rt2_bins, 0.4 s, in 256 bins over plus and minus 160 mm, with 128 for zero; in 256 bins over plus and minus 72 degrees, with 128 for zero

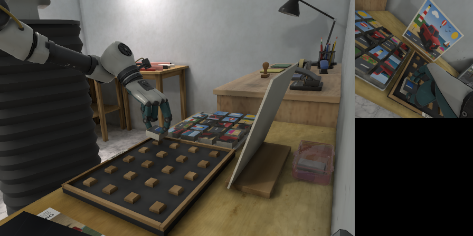R 201 -466 64, 0 0 -100, 36 -93 0, 35, tips 15 22 124, 23 71 126, 6 74 126, -10 43 56, -22 42 51. Base. Camera -139 -1047 292, 56 78 -29, 80 -59 -5

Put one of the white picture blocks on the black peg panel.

0 127 129 127 120 125 128 201 128 128 128 128 128 128 128 128 128 128 128 128 128 128 128 128 128 128
